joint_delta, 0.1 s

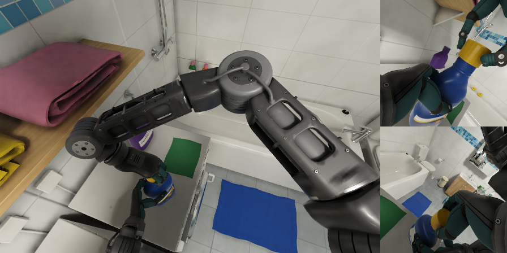R joints 102 15 -111 86 121 -107 -151, 445 -85 358, 0 0 -100, -79 -62 0, 44, tips 15 18 124, 21 77 125, 4 76 125, -12 71 122. L joints 12 27 -53 112 7 -31 93, 439 -83 232, 5 -88 -47, -100 -6 1, 58, tips 14 -15 124, 20 -88 126, 3 -89 126, -13 -88 122. Torso joints 566. Base. Camera 216 -48 872, 45 -39 -81, -65 -76 0

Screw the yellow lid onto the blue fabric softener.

R501500500500499500501485t501511498i500492499m500497499r500500500 L500501501502500500500485t504470492i500515499m501512499r501505500
